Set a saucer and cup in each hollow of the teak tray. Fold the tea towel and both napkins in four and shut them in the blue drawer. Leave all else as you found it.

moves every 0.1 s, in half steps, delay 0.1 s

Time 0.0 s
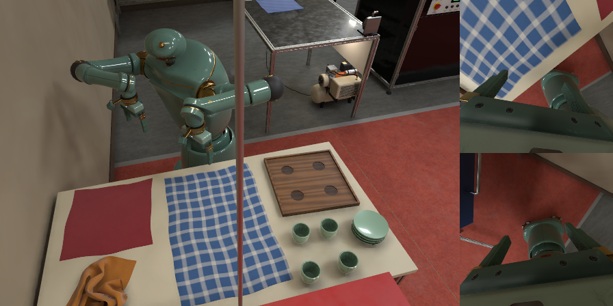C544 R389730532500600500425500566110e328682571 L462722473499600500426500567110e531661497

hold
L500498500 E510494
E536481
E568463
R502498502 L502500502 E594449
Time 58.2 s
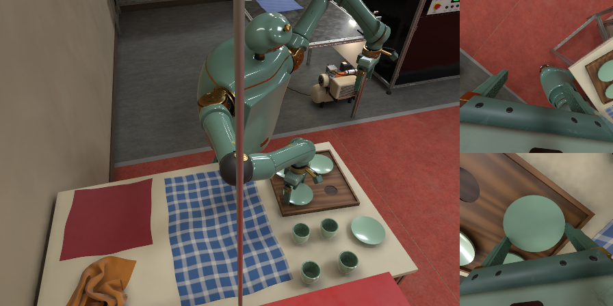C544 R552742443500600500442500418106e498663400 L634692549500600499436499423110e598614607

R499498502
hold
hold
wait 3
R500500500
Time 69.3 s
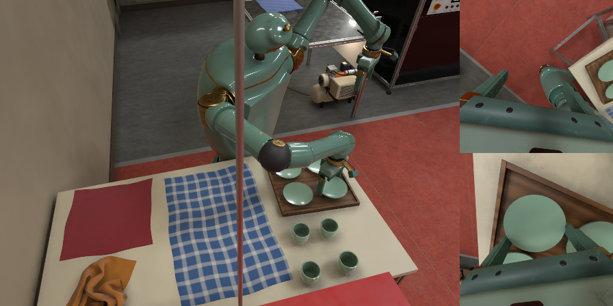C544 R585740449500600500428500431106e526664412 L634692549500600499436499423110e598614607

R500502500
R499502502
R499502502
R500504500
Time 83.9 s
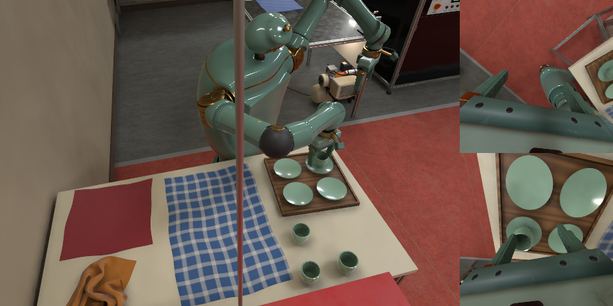C544 R576722463500600500416500447082e526652415 L634692548500600499436499423110e598614607

R467504421
R467504421500504500500
R466504422500506500500
R466502422497506500500
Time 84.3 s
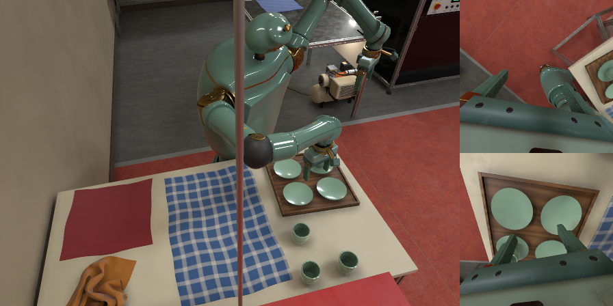C544 R570723448500600501414501449082e512653406 L634692549500600499436499423110e598614607

R468502423497506500500
R469502422
R467504421500504500500
R467504421500506500500
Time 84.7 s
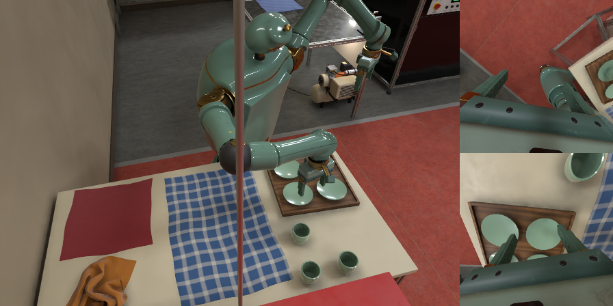C544 R563723429501600500412501453082e498653401 L634692549500600499436499423110e598614607

R467504421499506502500
R468502423499506502500
R468502423500506500500
R469504422
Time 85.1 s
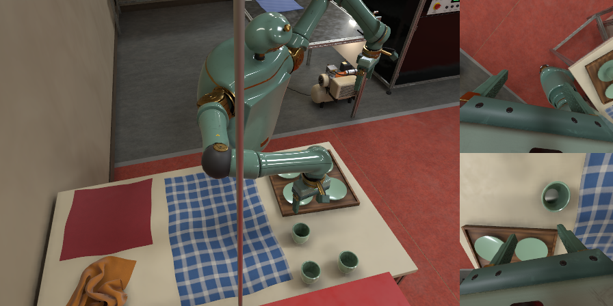C544 R557724414500600501410500456082e487654399 L634692549500600499436499423110e598614607

R468506423498504499500
R477514444497504500500
R486522467
R493524486
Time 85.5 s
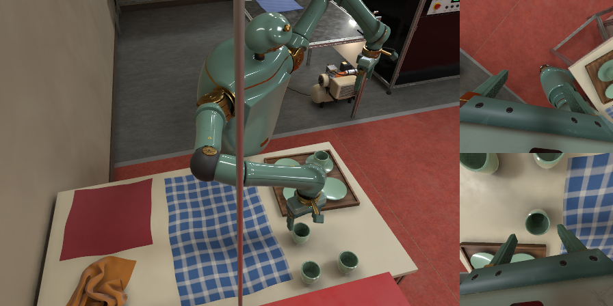C544 R551727398501600500409501459082e479656399 L633692548500600499436499423110e598614607

R498518496500502500500
hold
hold
hold
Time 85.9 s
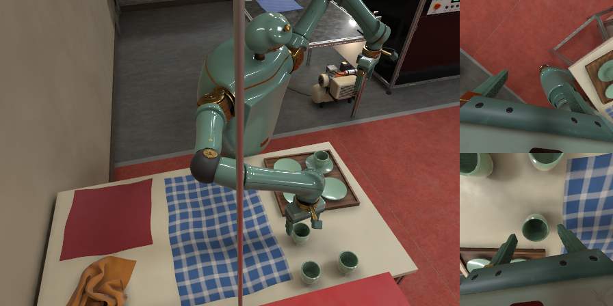C544 R550730396501600500408501460082e479658398 L634692548500600499436499423110e598614607

R499506502
R500514500
R502522501499498502500
R502524501
R499526502
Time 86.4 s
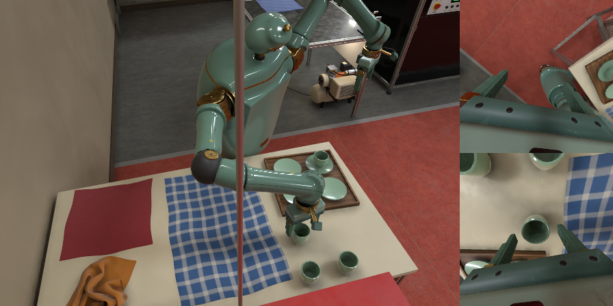C544 R551733397500600500409500459082e480659398 L634692548500600499436499423110e598614607

R497526500
R500522500
R500514500
hold
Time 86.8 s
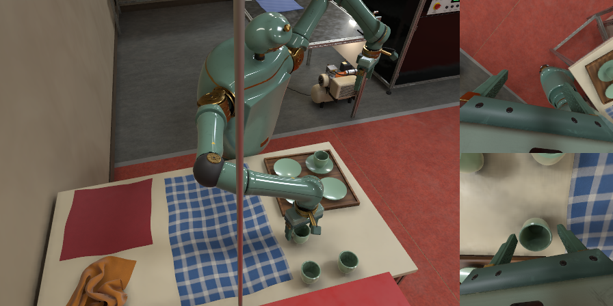C544 R550739397500600500409500459082e481662398 L634692548500600499436499423110e598614607

hold
hold
R500500500500500500460
R500500500500500500460
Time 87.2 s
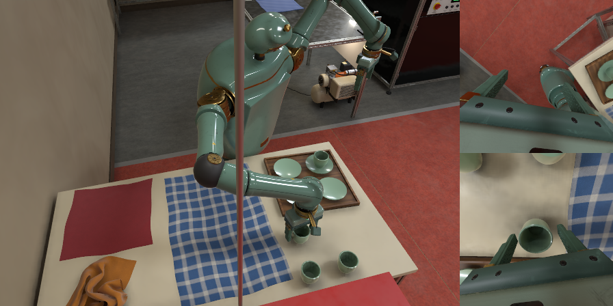C544 R550739397500600500409500459079e481662398 L634692548500600499436499423110e598614607

R499498502500500500460
R499498502500500500490
R500498500500500500490
R500498500500500500490
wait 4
R499488502
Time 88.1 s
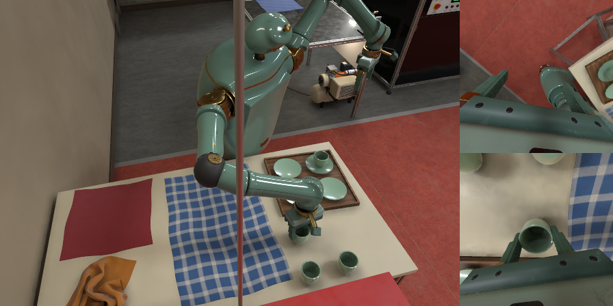C544 R551739397500600500409500459056e481662398 L634692548500600499436499423110e598614607

R499474502
R499462502
R499454502
R501450506500500500500
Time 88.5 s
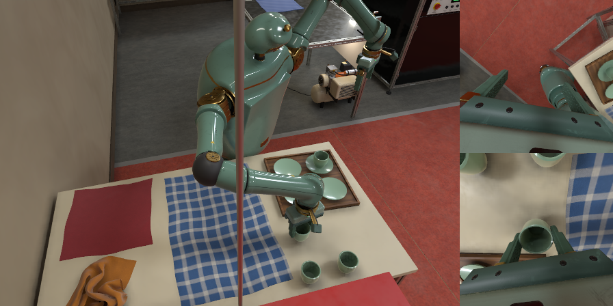C544 R550735397500600500409500459056e480660398 L634692548500600499436499423110e598614607

R500452513
R499464536500502500500
R500476560500504500500
R501488571500506500500
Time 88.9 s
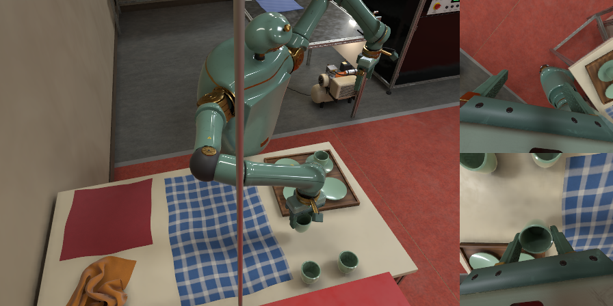C544 R550725400500600500408500460056e479656399 L634692548500600499436499423110e598614607

R500496575
R500500578502504501500
R500500578503506500500
R500500578501506498500
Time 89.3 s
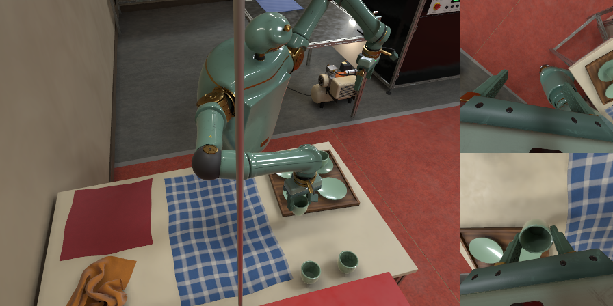C544 R550724414500600499407500462056e481655399 L634692548500600499436499423110e598614607

R501500577500506500500
R501500577
R500500578503504500500e536494504
R498500577503506500500
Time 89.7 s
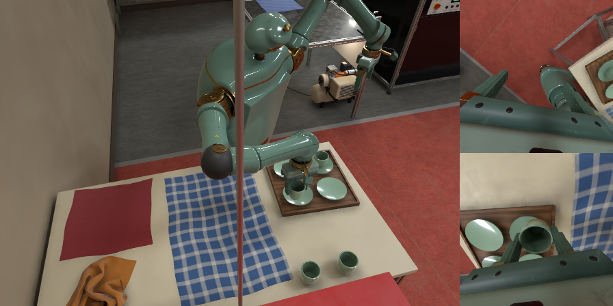C544 R550724431500600499406500467056e487655399 L633692548500600499436499423110e598614607

R497500578500506500500
R500502578500504500500
R501500577501504498500
R498500577503506500500
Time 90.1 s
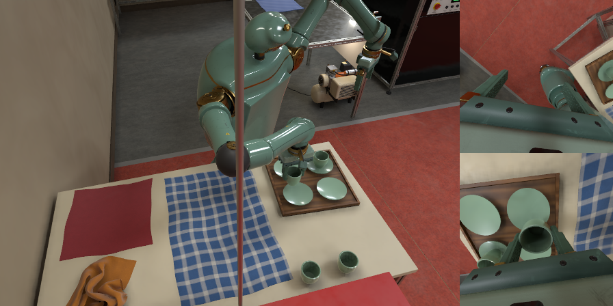C544 R550724449500600499404500471056e498655401 L634692548500600499436499423110e598613607

R498500577
R500502578502504501500
R501504574500506500500
R500514552
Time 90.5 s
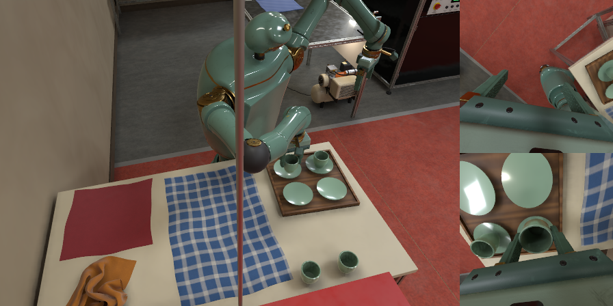C544 R550725466500600500403500474056e512656405 L634692548500600499436499423110e598613607

R500524528
R499526510
R499524502
R500518500
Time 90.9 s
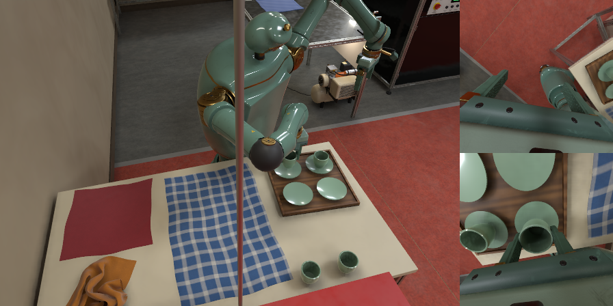C544 R550729473500600500403500476056e520659409 L634692548500600499436499423110e598613607

R499512502
R499506502
hold
hold
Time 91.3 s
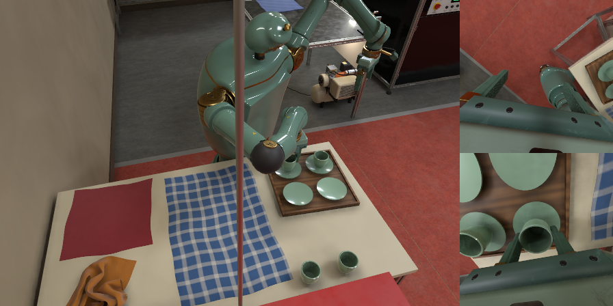C544 R550732473500600500403500476056e520661409 L634692549500600499436499423110e598613607

hold
R498500499
R498502499
R498502499502500501500
R498502499
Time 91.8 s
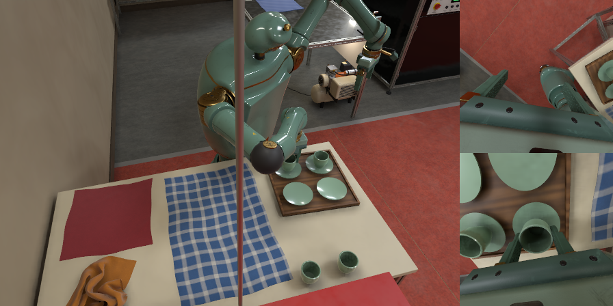C544 R549733473500600500403500476056e520661409 L634692549500600499436499423110e598613607

R500504500
R499504502
R499504502
hold
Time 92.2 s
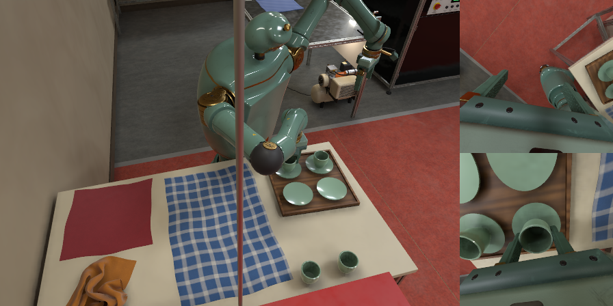C544 R549734473500600500403500476056e520662409 L634692549500600499436499423110e598613607

R500504500
R500504500
R499504502
R500498500
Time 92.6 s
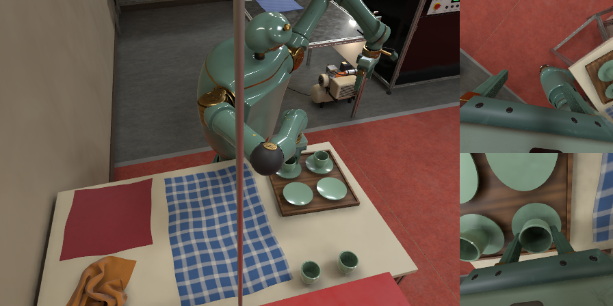C544 R550735473500600500403500476056e520663409 L634692549500600499436499423110e598613607

hold
hold
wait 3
R497500500
R497502500500500500526
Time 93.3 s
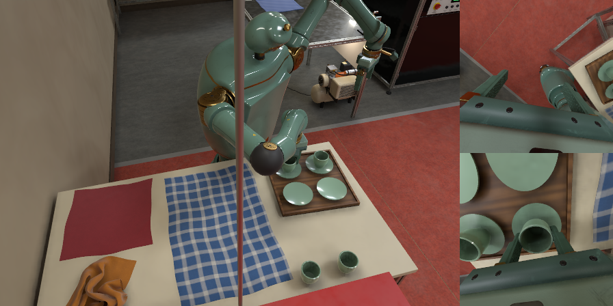C544 R550735473500600500403500476056e520663409 L634692549500600499436499423110e598613607

hold
hold
hold
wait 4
R499488502
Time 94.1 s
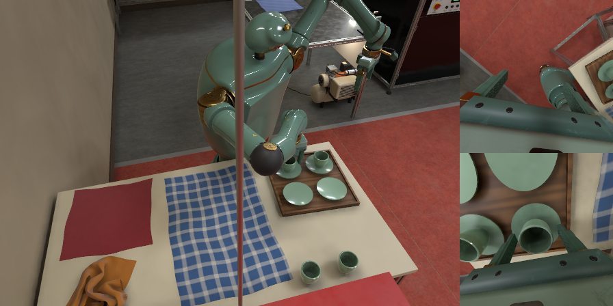C544 R549735473500600500403500476082e520663409 L634692549500600499436499423110e598613607

R499474502
R499462502
R500454500
R502452491
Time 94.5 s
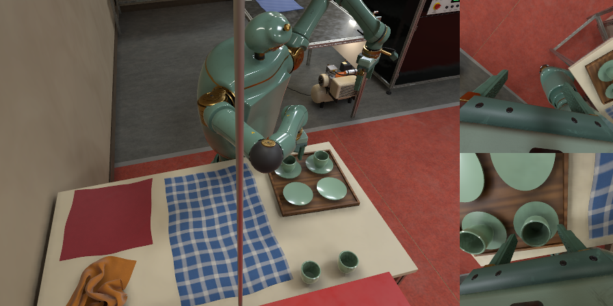C544 R549729473500600500403500476082e519660409 L634692549500600499436499423110e598613607

R507456480
R513470453500502500500
R519488430
R524498418500502500500
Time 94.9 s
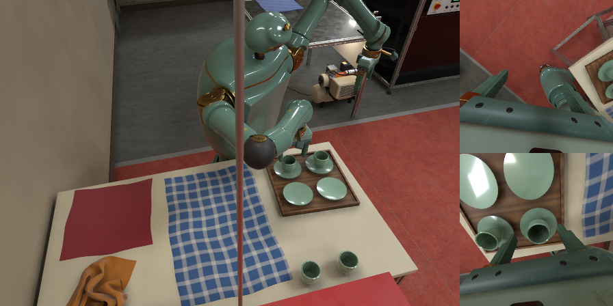C544 R552721466500600500403500477082e514654407 L634692549500600499436499423110e598613607

R524502418
R524502416498502499500
R524502416
R524502418498502499500
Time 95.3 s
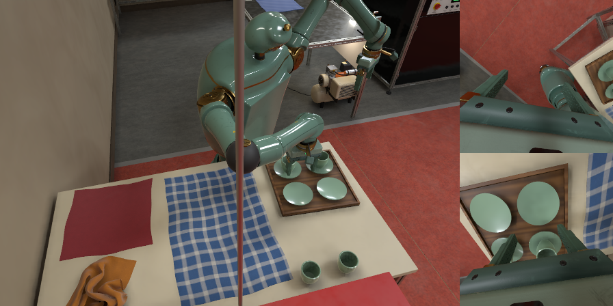C544 R557722451500600501403500478082e503654402 L634692549500600499436499423110e598613607

R524502418
R524502418497504500500
R524502418
R525502417
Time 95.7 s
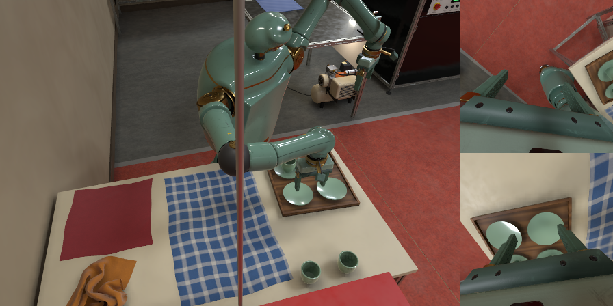C544 R563722431500600500402500480082e498654401 L634692549500600499436499423110e598613607

R525500417498502499500
R524502418
R524502418498502499500
R524502418498502499500
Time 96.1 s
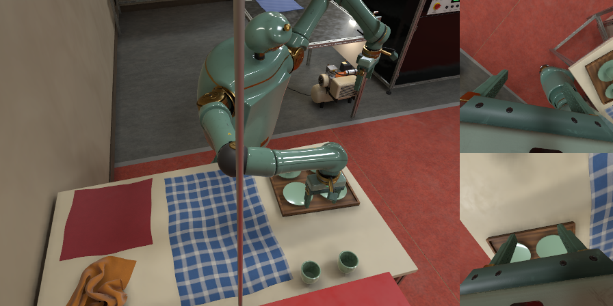C544 R568723413500600500402500481082e497655401 L634692549500600499436499423110e598613607

R525502420
R525502420498502499500
R524502418
R524502418497502500500
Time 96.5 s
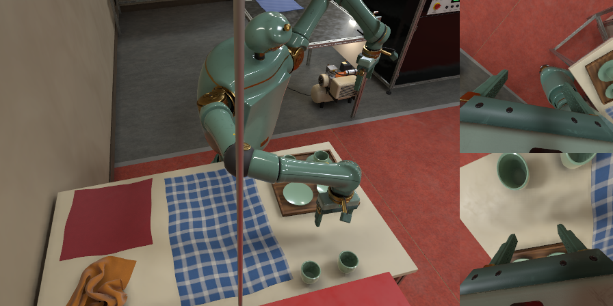C544 R574723395500600500402500482082e501656402 L634692548500600499436499423110e598613607

R525502420
R527502418498502499500
R526504422498504499500
R519514443
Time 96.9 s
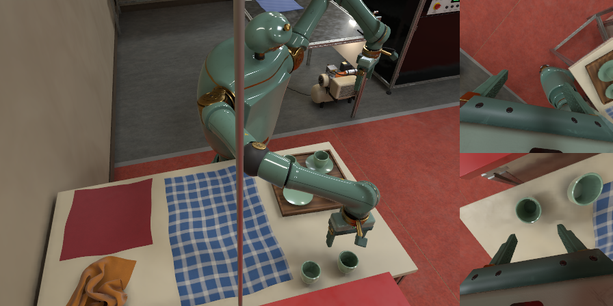C544 R580724377500600501401500484082e511659405 L634692549500600499436499423110e598613607

R511524465
R506524484
R503518497
R502510501
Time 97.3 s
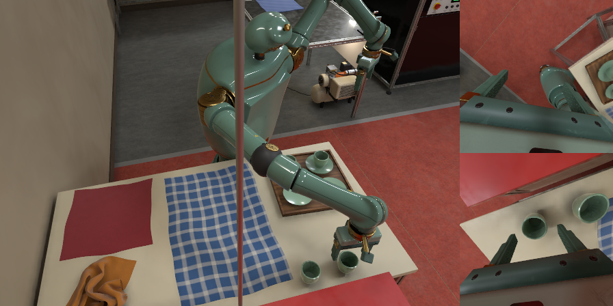C544 R582728371500600500401500485082e520664409 L634692548500600499436499423110e598613607

hold
hold
hold
R499504502
R499510502
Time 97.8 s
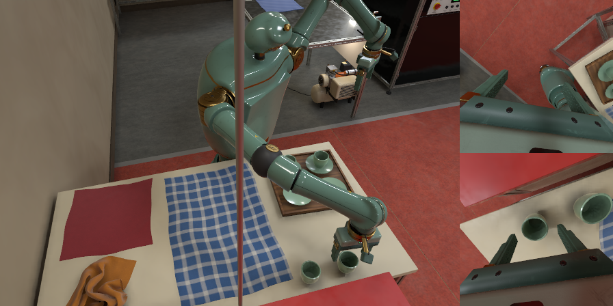C544 R582729371500600500401500485082e520665409 L634692548500600499436499423110e598613607

R500518500
R500522500
R499524502
R499522502
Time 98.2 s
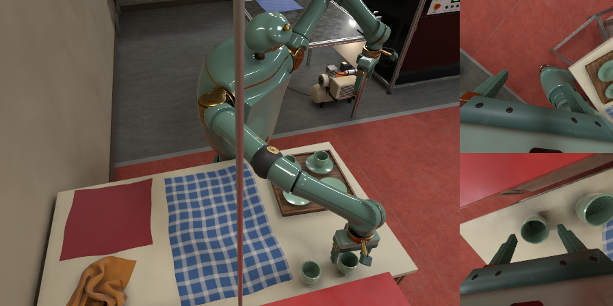C544 R582733371500600500401500485082e521667409 L634692548500600499436499423110e598613607

R500520500
R500520500
R499516502
R500508500
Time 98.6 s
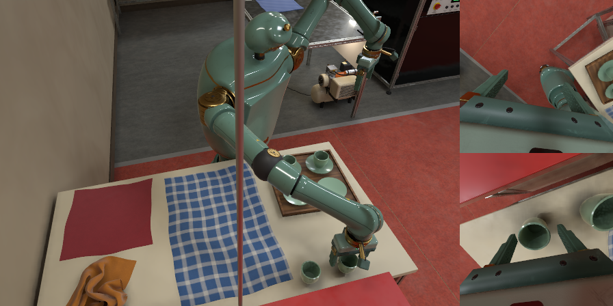C544 R582737371500600500401500485082e521670409 L634692548500600499436499423110e598613607

R500504500
hold
hold
hold
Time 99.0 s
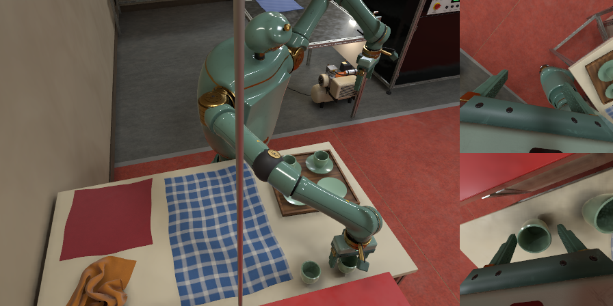C544 R582739371500600500401500485082e522671410 L634692548500600499436499423110e598613607

R497498500502500501460
R497498500502500501460
R499500502500498500460
R500500500500500500460
R500500500500500500490
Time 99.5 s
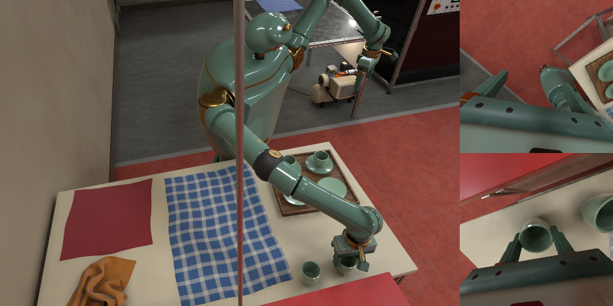C544 R582739371500600500401500484056e522671410 L634692549500600499436499423110e598613607

R500500500500500500490
R500500500500500500490
hold
hold
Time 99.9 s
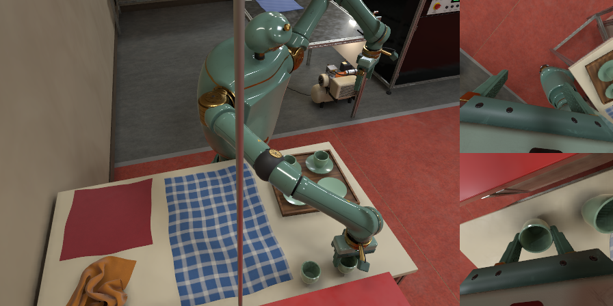C544 R582739371499600500401500484056e523671410 L634692549500600499436499423110e598613607

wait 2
R499488502
R499474502
R497460500
R499452502
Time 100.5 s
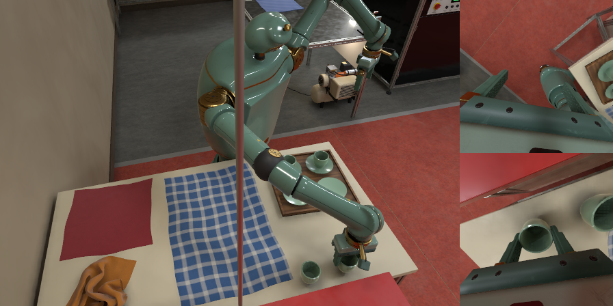C544 R582738371500600500401500484056e522669410 L634692548500600499436499423110e598613607

R501450506
R501452514
R502464535500498500500
R504476558500496500500
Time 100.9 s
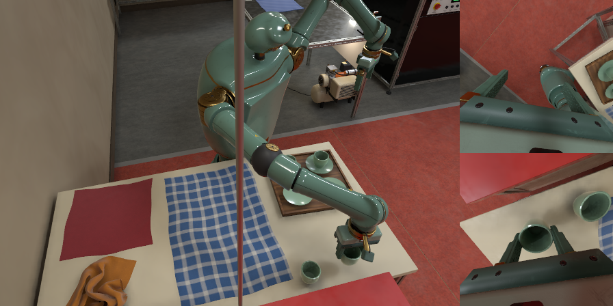C544 R582728372500600500401500484056e520663409 L634692548500600499436499423110e598613607

R503488571500494500500
R505496575501494498500
R505500578
R507498576502496501500
